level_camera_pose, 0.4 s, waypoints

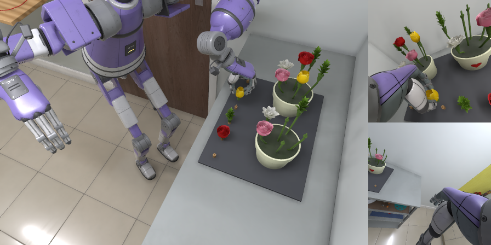R -318 470 351, 0 100 0, 65 0 -76, 96, tips 15 -12 123, 21 106 124, 4 106 125, -13 107 122. L 160 698 647, 0 100 0, -100 0 -1, 23, tips 15 -27 124, 23 -64 125, 6 -64 125, -10 -43 56. Base. Camera 1666, -4 80 59, 100 5 0
R420617338500600500565500424096t500500500i500500500m500500500r500500500 L540674412500600500400500499023t500500500i500500500m500500500r500500500 B500500500

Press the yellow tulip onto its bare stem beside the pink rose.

R421617338 L543658401500600500401500511008t501488497i500506498m499506498
